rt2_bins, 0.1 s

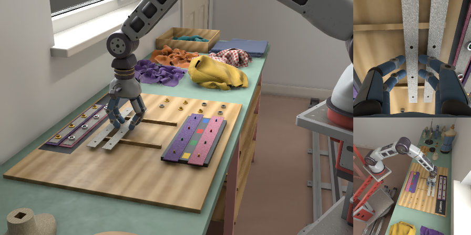R 598 -574 41, 0 0 -100, 48 -88 0, 27, tips 18 -22 147, 18 21 147, -18 22 147, -18 -21 146. Base. Camera 1322 362 581, -65 -64 -41, -71 71 0

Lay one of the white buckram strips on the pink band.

0 128 128 128 128 128 128 219 128 129 128 128 127 128 128 127 128 128 129 128 128 128 128
